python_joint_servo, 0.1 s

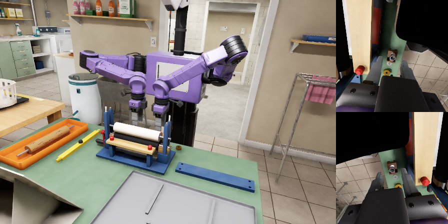R joints 100 42 77 129 -59 -97 22, 353 -93 109, 0 0 -100, 100 6 0, 44. L joints 128 18 54 123 -50 -64 17, 349 35 107, 0 0 -100, -100 -5 0, 44. Torso joints 724. Base. Camera 1193 381 586, -86 -32 -40, -37 93 6
right.servo_j([1.741, 0.738, 1.342, 2.260, -1.032, -1.685, 0.386])
right.gripper.move(0.044)
left.servo_j([2.231, 0.313, 0.948, 2.155, -0.872, -1.113, 0.293])
left.gripper.move(0.044)
torso.move(0.724)
base.move(0.000, 0.000, 0.000)

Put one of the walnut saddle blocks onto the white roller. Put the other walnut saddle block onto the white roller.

right.servo_j([1.732, 0.738, 1.337, 2.264, -1.051, -1.675, 0.388])
left.servo_j([2.230, 0.312, 0.944, 2.162, -0.881, -1.106, 0.298])
